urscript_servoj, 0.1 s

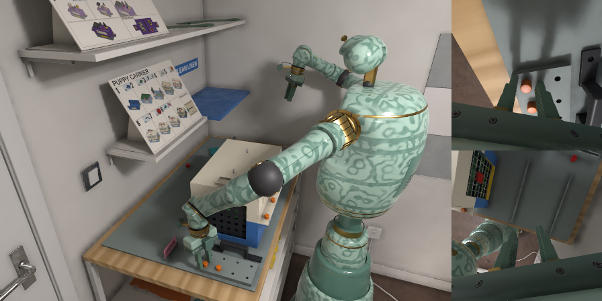R joints 90 44 -61 108 -133 129 148, 444 -182 1278, 16 19 -97, 77 -64 0, 31. L joints 55 84 -92 80 110 -68 10, 279 602 916, -13 2 -99, -9 -100 -1, 29. Torso joints 460. Base. Camera -286 1127 1728, 59 -67 -45, -76 -65 -1
servoj([1.5780, 0.7743, -1.0584, 1.8916, -2.3145, 2.2534, 2.5751]) # right
rq_move(184) # right
servoj([0.9588, 1.4675, -1.5981, 1.3990, 1.9181, -1.1934, 0.1741]) # left
rq_move(188) # left
set_torso([0.460])
set_base([0.000, 0.000, 0.0000])

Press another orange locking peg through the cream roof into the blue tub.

servoj([0.9585, 1.4664, -1.5980, 1.3976, 1.9188, -1.1937, 0.1735]) # left
rq_move(254) # left
set_base([0.000, 0.000, -0.0001])
